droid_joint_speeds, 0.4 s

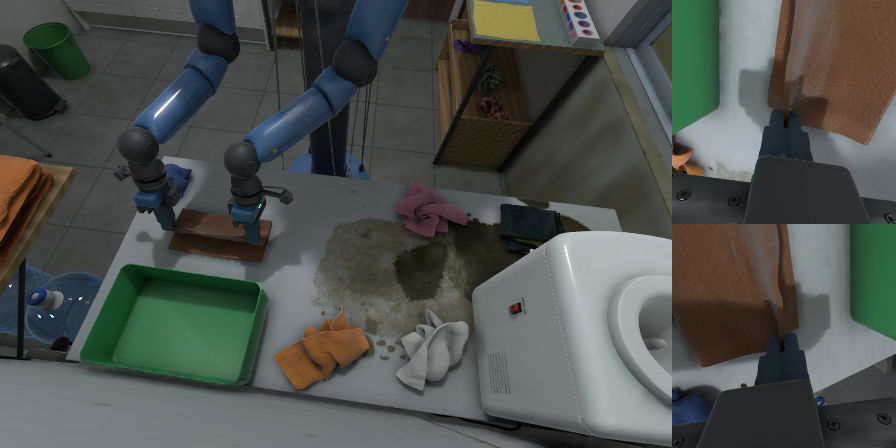R joints 16 4 86 6 -69 -107, 523 -318 820, 36 0 -93, 93 0 36, 4. L joints -40 21 62 -14 -68 -46, 526 -93 820, 36 0 -93, -93 1 -36, 3. Torso joints 762. Base. Camera 823 145 1540, -45 -5 -89, -14 99 2

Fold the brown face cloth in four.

[-0.01, 0.03, -0.09, 0.00, 0.08, 0.02, 1.00, 0.01, 0.04, -0.11, -0.02, 0.09, 0.01, 1.00, 0.000, 0.000, 0.000, 0.000]
